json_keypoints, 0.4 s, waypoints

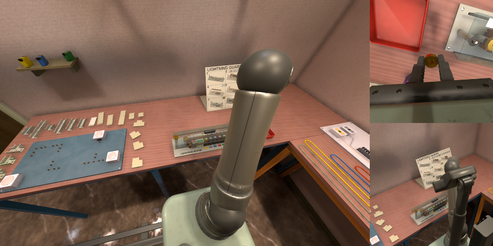R 428 -323 114, 0 0 -100, -32 95 0, 24. Base. Head -12 49. Camera 9 134 633, 65 -13 -75, -20 -98 0
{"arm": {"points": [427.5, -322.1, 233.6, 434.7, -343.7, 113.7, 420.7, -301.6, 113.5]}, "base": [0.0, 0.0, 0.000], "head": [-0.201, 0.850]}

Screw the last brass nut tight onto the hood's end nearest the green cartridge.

{"arm": {"points": [397.4, -283.3, 263.7, 403.0, -292.2, 143.8, 391.1, -275.5, 143.7]}, "head": [-0.200, 0.850]}
